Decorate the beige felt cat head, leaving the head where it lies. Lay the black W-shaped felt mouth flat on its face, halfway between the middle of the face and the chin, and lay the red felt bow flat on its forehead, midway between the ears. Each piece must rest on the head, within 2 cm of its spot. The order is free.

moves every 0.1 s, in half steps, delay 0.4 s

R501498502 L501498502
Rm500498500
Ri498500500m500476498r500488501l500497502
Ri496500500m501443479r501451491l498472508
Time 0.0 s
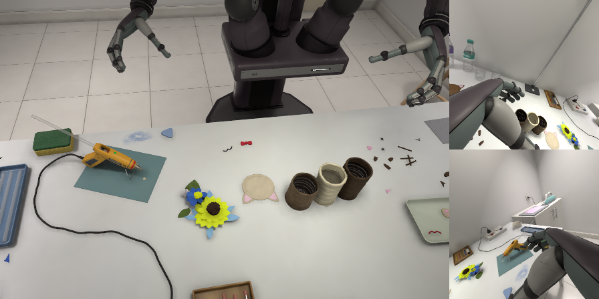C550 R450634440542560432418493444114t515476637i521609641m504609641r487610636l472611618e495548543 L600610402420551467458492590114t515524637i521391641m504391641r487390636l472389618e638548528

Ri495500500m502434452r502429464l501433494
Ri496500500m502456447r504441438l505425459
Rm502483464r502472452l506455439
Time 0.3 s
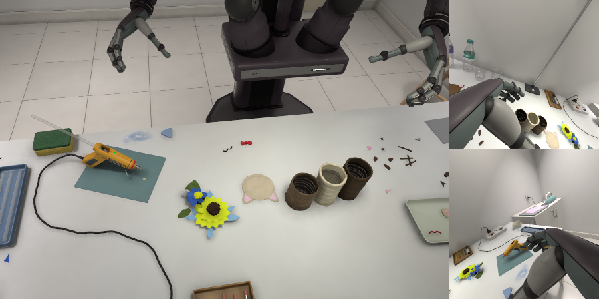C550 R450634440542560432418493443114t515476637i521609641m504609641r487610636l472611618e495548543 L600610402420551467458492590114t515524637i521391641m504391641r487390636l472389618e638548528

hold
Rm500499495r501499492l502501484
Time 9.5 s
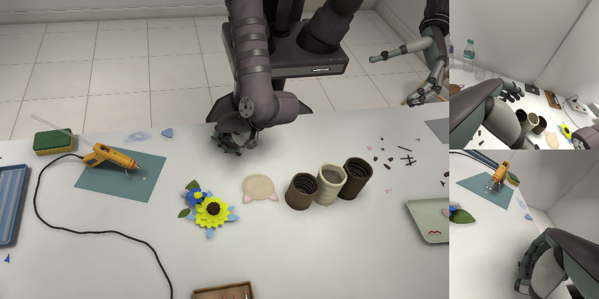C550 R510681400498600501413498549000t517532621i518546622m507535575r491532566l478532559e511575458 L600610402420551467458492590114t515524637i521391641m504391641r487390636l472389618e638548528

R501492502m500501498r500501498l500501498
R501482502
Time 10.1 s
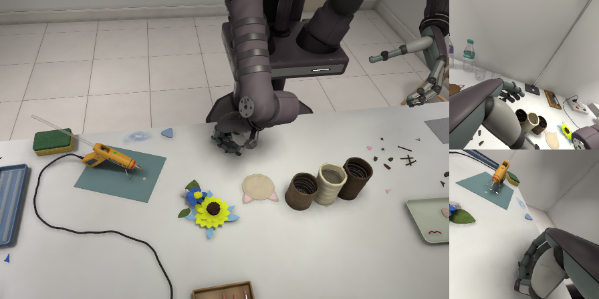C550 R510681400498600501413498549000t517532621i518546622m507536569r491535560l478534554e511575458 L600610402420551467458492590114t515524637i521391641m504391641r487390636l472389618e638548528

hold
hold
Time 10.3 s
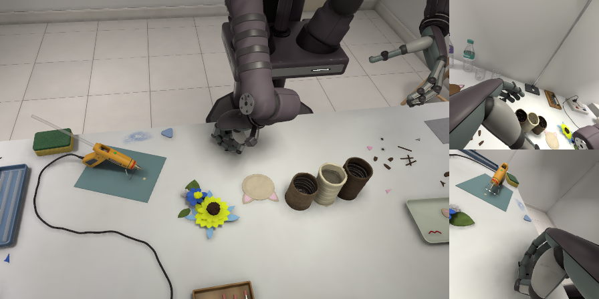C550 R510678400498600501413498549000t517532621i518546622m507537568r491535560l478534554e511574459 L600610402420551467458492590114t515524637i521391641m504391641r487390636l472389618e638548528

hold
R501496502500486500500
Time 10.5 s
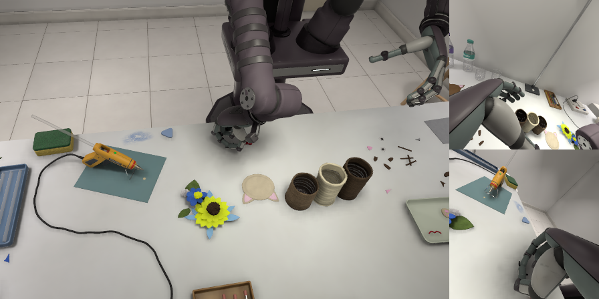C550 R510675400498600501413498549000t517532621i518546622m507537567r491535560l478534554e510572460 L600610402420551467458492590114t515524637i521391641m504391641r487390636l472389618e638548528

R502492499499470498500
R505490494499448498500
R506490492499434498500
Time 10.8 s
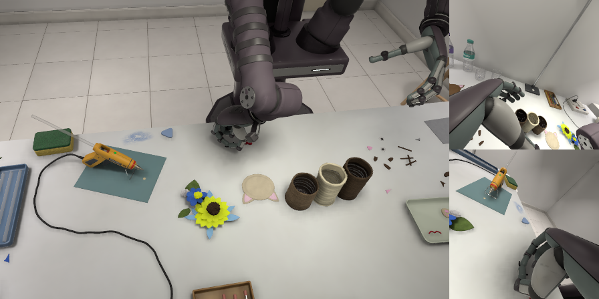C550 R510675400498600501413498549000t517532621i518546622m507537567r491535560l478534554e510572461 L600610402420551467458492590114t515524637i521391641m504391641r487390636l472389618e638548528

R507492489500424500500
R508492487500422500500
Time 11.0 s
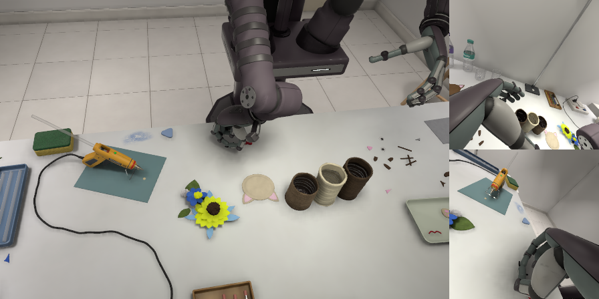C550 R510675400498600501411498546000t517532621i518546622m507537567r491535560l478534554e510572461 L600610402420551467458492590114t515524637i521391641m504391641r487390636l472389618e638548528

R508492485500420500500
R512492484499420498500
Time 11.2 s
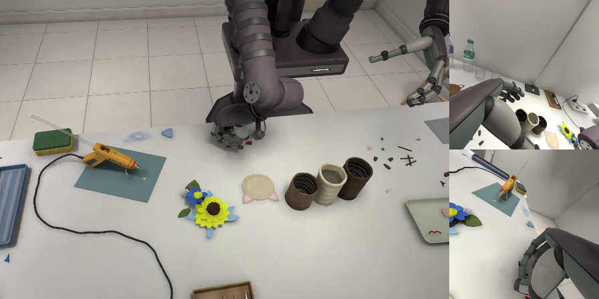C550 R510674399499600500405499532000t517532621i518546622m507537567r491535560l478534554e510570463 L600610402420551467458492590114t515524637i521391641m504391641r487390636l472389618e638548528

R512494484499420498500
R515494481497422499500
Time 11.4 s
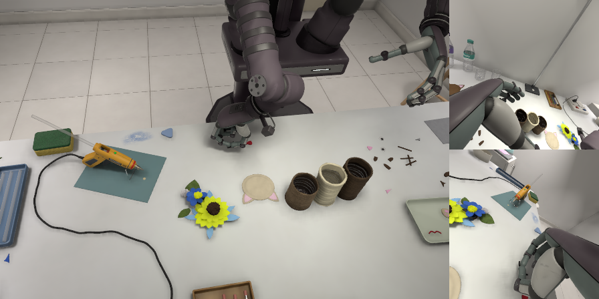C550 R511674398499600500400499510000t517532621i518546622m507537567r491535560l478534554e509568465 L600610402420551467458492590114t515524637i521391641m504391641r487390636l472389618e638548528

R514494479498422501500
R516494478498420501500
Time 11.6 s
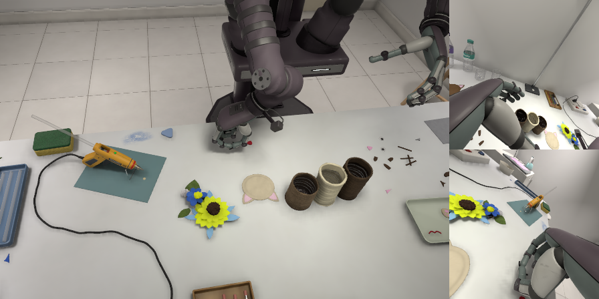C550 R512673397499600500401499486000t517532621i518546622m507537567r491535560l478534554e508566468 L600610402420551467458492590114t515524637i521391641m504391641r487390636l472389618e638548528

R517494480500420500500t499504498
R517494480499420498500
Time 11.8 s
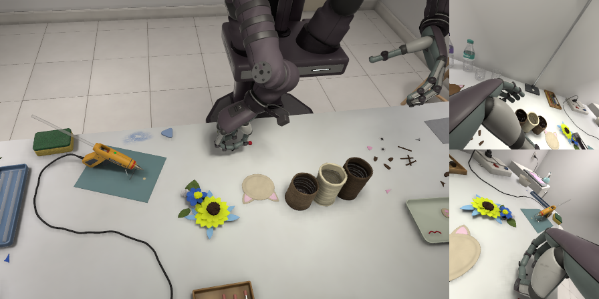C550 R513673395500600500407500464000t517532621i518546622m507537567r491535560l478534554e506563471 L600610402420551467458492590114t515524637i521391641m504391641r487390636l472389618e638548528

R518494478499422498500
R516496478499422498500
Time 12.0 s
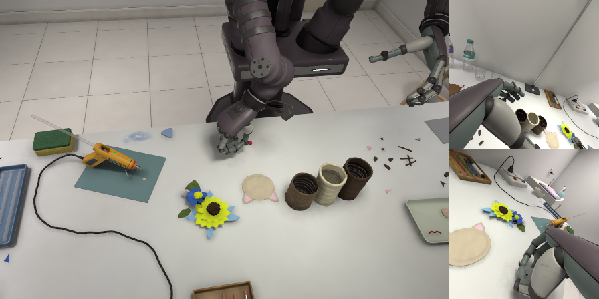C550 R514672393499600500418499443000t517532621i518546622m507537567r491535560l478534554e503562473 L600610402420551467458492590114t515524637i521391641m504391641r487390636l472389618e638548528

R516496478499420498500
R515496481499420498500
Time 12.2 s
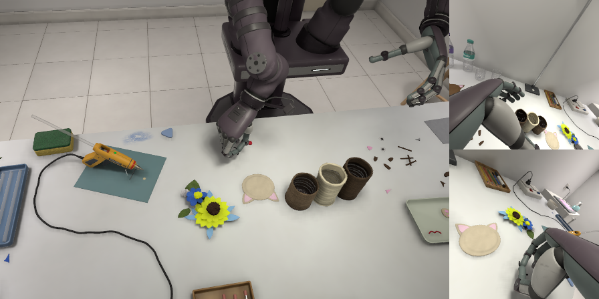C550 R516672391499600500433500426000t517532621i518546622m507537567r491535560l478534554e501561475 L600610402420551467458492590114t515524637i521391641m504391641r487390636l472389618e638548528

R515496481499422498500
R515496481499426498500
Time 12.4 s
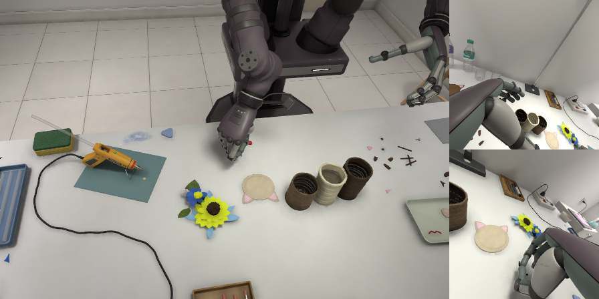C550 R517672389500600500452500412000t517532621i518546622m507537567r491535560l478534554e498560477 L600610402420551467458492590114t515524637i521391641m504391641r487390636l472389618e638548528

R512496484499438498500
R507496489499452498500
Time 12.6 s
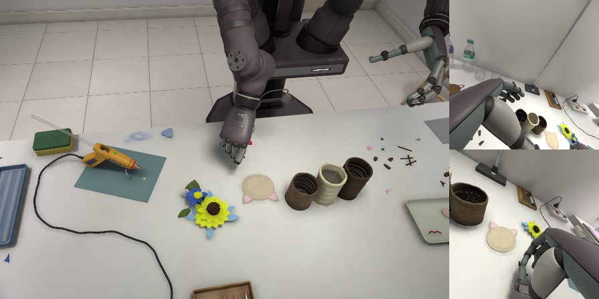C550 R519672387500600501474501403000t517532621i518546622m507537567r491535560l478534554e495561478 L600610402420551467458492590114t515524637i521391641m504391641r487390636l472389618e638548528

R506498494499462498500
R507500496499464498500e417566490
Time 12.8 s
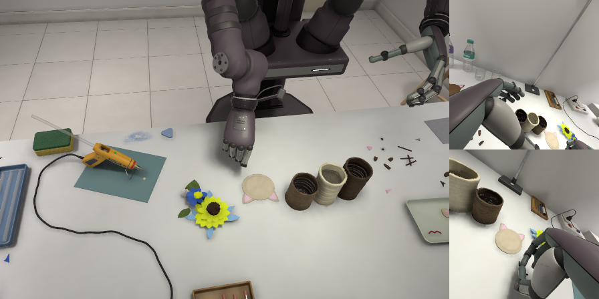C550 R520672386500600501496501400000t517532621i518546622m507537567r491535560l478534554e490562479 L600610402420551467458492590114t515524637i521391641m504391641r487390636l472389618e638548528

R511502494501466497500e399594486
R510500493501468497500e385630480
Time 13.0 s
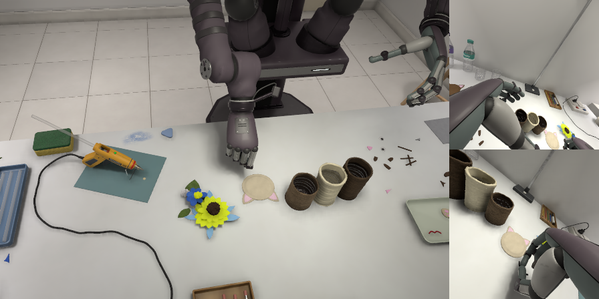C550 R521671384499600501515501401000t517532621i518546622m507537567r491535560l478534554e484566478 L600610402420551467458492590114t515524637i521391641m504391641r487390636l472389618e638548528

R509494489499472498500e386656477
R501490489497482499500e416630485
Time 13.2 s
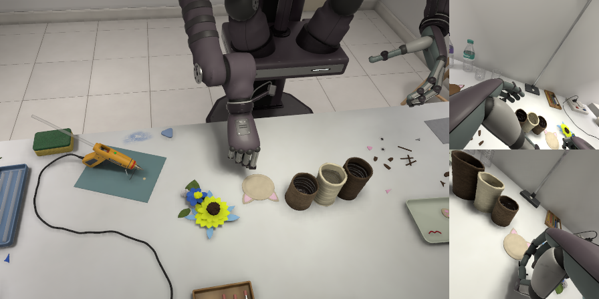C550 R522671384499600500525501403000t517532621i518546622m507537567r491535560l478534554e479569478 L600610402420551467458492590114t515524637i521391641m504391641r487390636l472389618e638548528

hold
hold
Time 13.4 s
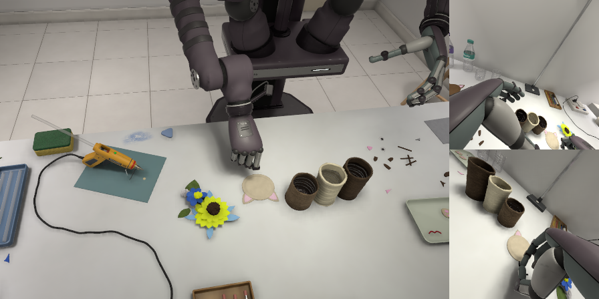C550 R523672383500600501535501406000t517532621i518546622m507537567r491535560l478534554e471575477 L600610402420551467458492590114t515524637i521391641m504391641r487390636l472389618e638548528

R502494499
hold
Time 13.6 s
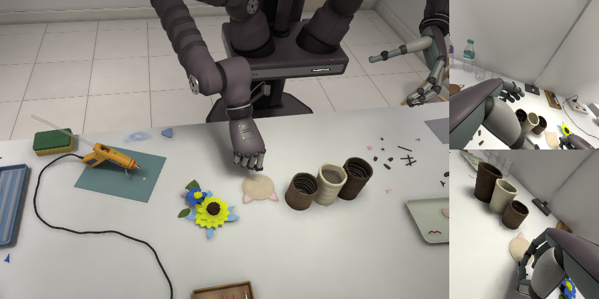C550 R524672382500600501543501410000t517532621i518546622m507537567r491535560l478534554e461587475 L600610402420551467458492590114t515524637i521391641m504391641r487390636l472389618e638548528

hold
R516502491
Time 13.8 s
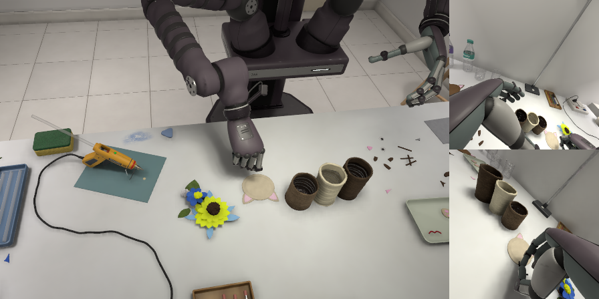C550 R523672381500600500545500411000t517532621i518546622m507537567r491535560l478534554e456596474 L600610402420551467458492590114t515524637i521391641m504391641r487390636l472389618e638548528

R529508480
R544522467
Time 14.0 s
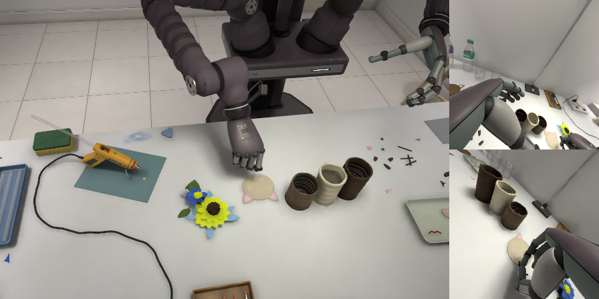C550 R523671381500600500545500411000t517532621i518546622m507537567r491535560l478534554e455597474 L600610402420551467458492590114t515524637i521391641m504391641r487390636l472389618e638548528

R547534462498500501500
R537536470
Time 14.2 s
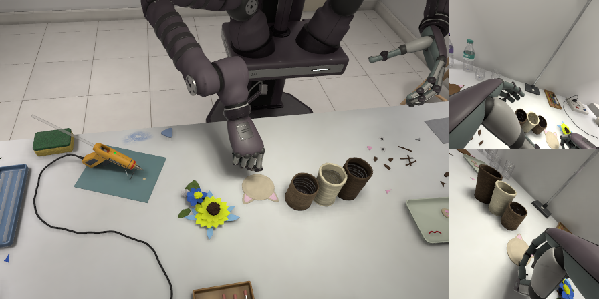C550 R523671381500600500545500411000t517532621i518546622m507537567r491535560l478534554e456597474 L600610402420551467458492590114t515524637i521391641m504391641r487390636l472389618e638548528

R522530483
R508520493
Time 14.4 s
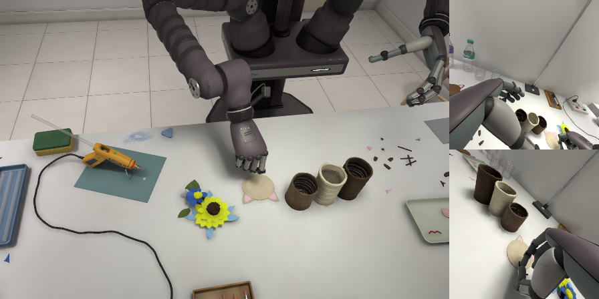C550 R525672379500600501545500411000t517532621i518546622m507537567r491535560l478534554e457598472 L600610402420551467458492590114t515524637i521391641m504391641r487390636l472389618e638548528

Rt499503499i500497499
R501504502t500501500i500499500
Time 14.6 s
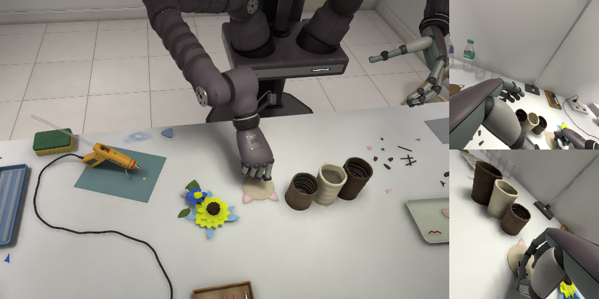C550 R529675376500600500545500411000t517532621i518546622m507537567r491535560l478534554e460600468 L600610402420551467458492590114t515524637i521391641m504391641r487390636l472389618e638548528

R501500502t500499500i500501500
Rt500496500i500503500
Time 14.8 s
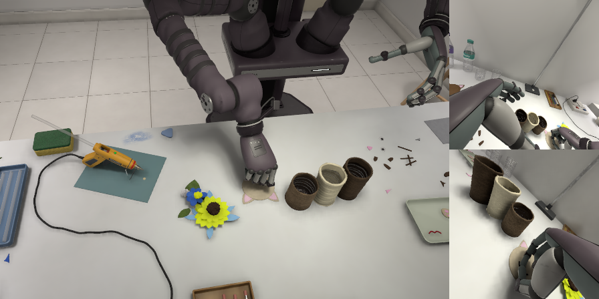C550 R531678374500600500545500411000t517532621i518546622m507537567r491535560l478534554e461602465 L600610402420551467458492590114t515524637i521391641m504391641r487390636l472389618e638548528

Rt499491502i499511500m500500502r500499502l500499502
Rt500495500i499511500m500499507r500498506l500498505
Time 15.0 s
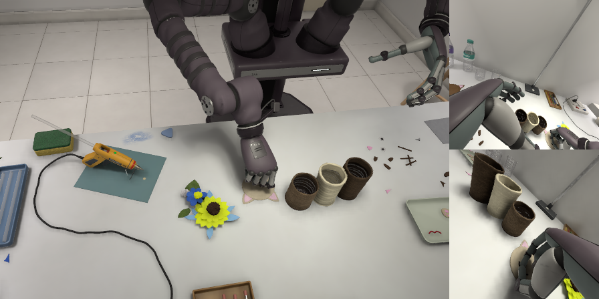C550 R531679374500600500545500411000t517532621i518546623m507537567r491535560l478534554e462602464 L600610402420551467458492590114t515524637i521391641m504391641r487390636l472389618e638548528

Rt500498500i499508500m500498509r500498507l500499506
Rm500498508r500498506l500499505
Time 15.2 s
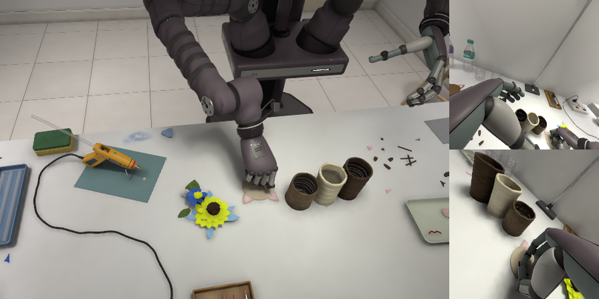C550 R531679374500600500545500411000t517532621i518547623m507537567r491535560l478534554e462602464 L600610402420551467458492590114t515524637i521391641m504391641r487390636l472389618e638548528

Rm500499505r500499504l500499504
Rm500500503r500499503
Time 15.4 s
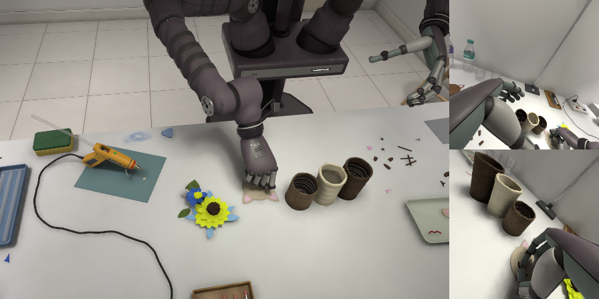C550 R531679374500600500545500411004t516526622i517553623m507537568r491535561l478534555e462602464 L600610402420551467458492590114t515524637i521391641m504391641r487390636l472389618e638548528

hold
Rr500500501
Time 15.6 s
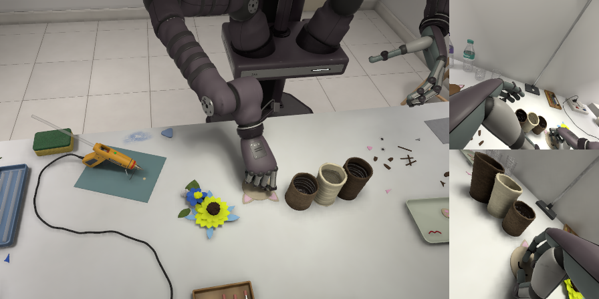C550 R531679374500600500545500411005t517526622i517558623m507535575r491533566l478533559e462602464 L600610402420551467458492590114t515524637i521391641m504391641r487390636l472389618e638548528

hold
hold
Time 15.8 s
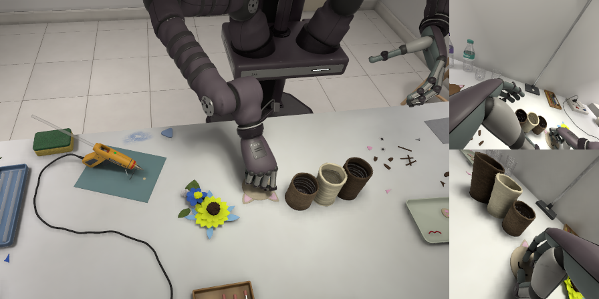C550 R531679374500600500545500411005t517526622i517558623m507535579r491532569l478532562e462602464 L600610402420551467458492590114t515524637i521391641m504391641r487390636l472389618e638548528

R499482509499506498500t499495500i499504500
R497466518499510498500m500500501
R493452538497522499500
R489452558498530501500
R485462580498536501500
